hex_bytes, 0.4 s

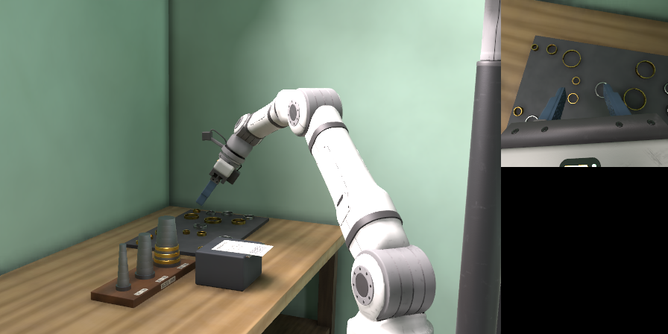R -121 359 1614, -55 83 3, 6 1 100, 59. Base. Camera 465, 0 17 99, 100 -2 0

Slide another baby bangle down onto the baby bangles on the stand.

6C0C0A908719802941759800800800
